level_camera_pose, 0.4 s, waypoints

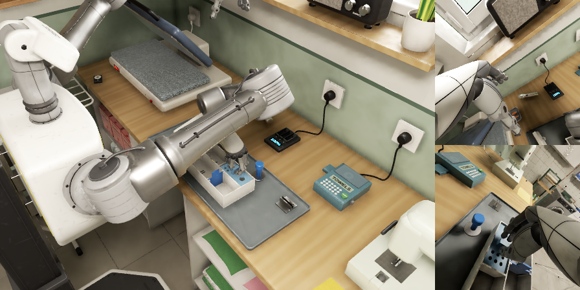R 54 857 854, 2 100 -3, 58 -3 -81, 18, tips 16 32 134, 26 67 135, 7 67 135, -11 46 61. L 36 435 1099, 0 100 0, -78 0 -62, 104, tips 9 10 133, 25 -112 135, 6 -113 135, -11 -113 131. Camera 938, 0 66 75, 100 1 0
R513714464502600497558497419018t500500500i500500500m500500500r500500500 L509609525500600500422500438104t500500500i500500500m500500500r500500500

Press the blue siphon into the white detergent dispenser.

R515710464502600498562497421023t500497500i500505500m499504500r500498510
